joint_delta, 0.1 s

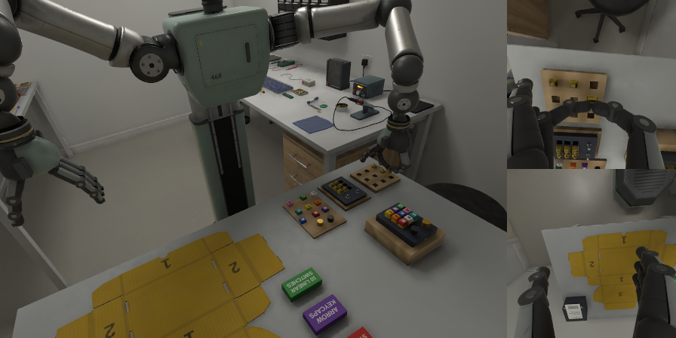R joints -7 126 -1 105 -70 32 23, 420 -524 263, 0 0 -100, 0 100 0, 126, tips 0 -75 145, 23 74 147, 0 74 147, -23 74 147. L joints 103 53 -123 101 -67 3 -42, 512 338 47, 1 0 -100, 100 2 1, 0, tips 0 10 129, 23 -89 139, 0 -8 131, -23 -88 140. Torso joints 714. Base. Camera 998 -339 603, -76 33 -56, 46 88 -10

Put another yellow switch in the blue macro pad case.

R500500500500500500500500 L496465519536491493569500t500494496i500505503m500509494r500505503 B500500500
